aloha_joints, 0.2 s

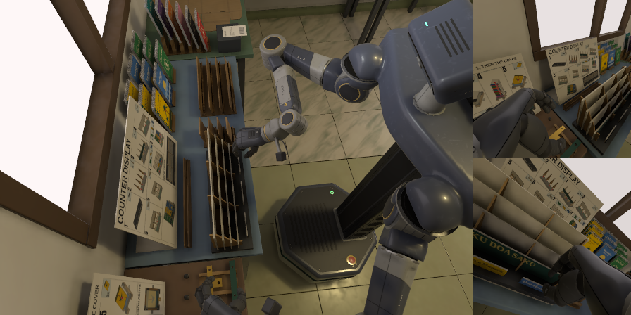R joints 41 80 -101 128 27 -93 96, 440 -127 871, 21 -3 -98, 97 -15 21, 6, tips 15 32 124, 16 61 125, 7 43 74, -10 40 66, -21 39 60. L joints 59 68 -42 73 94 -92 -4, 531 308 1002, -13 -55 -83, -93 35 -9, 57, tips 15 -11 124, 24 -82 125, 6 -83 125, -10 -40 66, -22 -39 60. Torso joints 485. Base. Camera 499 375 1750, -4 -49 -87, -99 10 -1
[1.028, 1.191, -0.741, 1.277, 1.632, -1.597, -0.065, 0.59, 0.015, -0.011, 0.124, 0.024, -0.082, 0.125, 0.006, -0.083, 0.125, -0.010, -0.040, 0.066, -0.022, -0.039, 0.060, 0.715, 1.402, -1.758, 2.226, 0.469, -1.629, 1.682, 0.06, 0.015, 0.032, 0.124, 0.016, 0.061, 0.125, 0.007, 0.043, 0.074, -0.010, 0.040, 0.066, -0.021, 0.039, 0.060, 0.485, 0.000, 0.000, 0.000]

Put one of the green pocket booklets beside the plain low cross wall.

[1.028, 1.193, -0.741, 1.276, 1.633, -1.598, -0.064, 0.59, 0.015, -0.011, 0.124, 0.024, -0.082, 0.125, 0.006, -0.083, 0.125, -0.010, -0.040, 0.066, -0.021, -0.039, 0.060, 0.713, 1.419, -1.714, 2.241, 0.509, -1.655, 1.668, 0.06, 0.015, 0.032, 0.124, 0.016, 0.061, 0.125, 0.007, 0.043, 0.074, -0.010, 0.040, 0.066, -0.021, 0.039, 0.060, 0.484, 0.000, 0.000, 0.000]
